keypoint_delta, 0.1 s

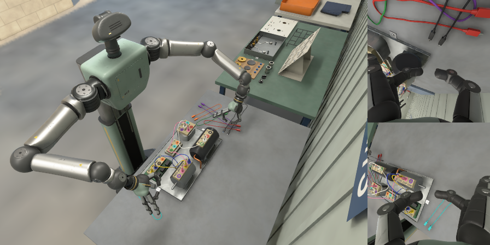R -147 998 476, 61 77 19, -11 32 -94, 22, tips 0 -21 129, 23 101 131, 0 19 130, -23 103 129. L 248 1149 997, -35 84 -41, 92 24 -30, 21, tips 0 21 129, 23 -102 130, 0 -18 131, -23 -103 129. Base. Camera 1247, -3 75 66, 100 4 0

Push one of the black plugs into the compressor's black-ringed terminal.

R500500500500502495501499504t500501500i500503498m500500500r500500500 L505534495498500502510510511t500500500i500500500m500500500r500500500 B500500500
